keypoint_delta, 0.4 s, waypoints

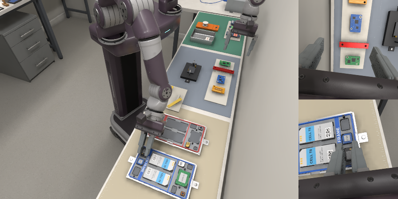R -21 657 350, -26 74 -62, -92 0 38, 17. L 406 537 799, -11 97 -23, -88 2 48, 94. Camera 1550, 0 74 67, 100 0 0

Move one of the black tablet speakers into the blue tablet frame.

R500507499496500502505500498 L500500500
